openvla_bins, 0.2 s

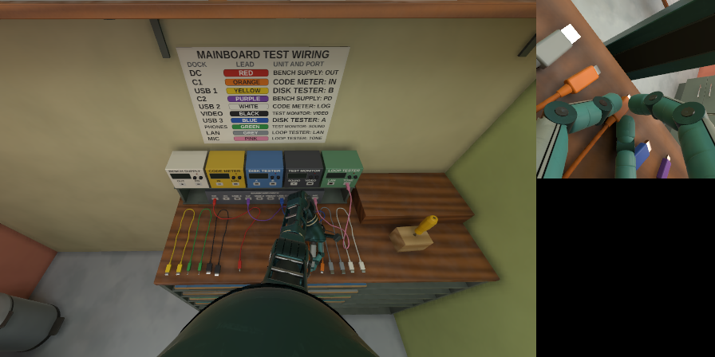R 151 317 763, -9 99 -7, -89 -11 -44, 11, tips 0 -13 153, 10 6 151, -14 8 152. Base. Head 0 50. Camera 807, 0 -64 -77

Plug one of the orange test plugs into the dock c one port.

128 128 128 128 128 128 0 128 128 128 128 128 128 128 128 128 128 128 128 128 128
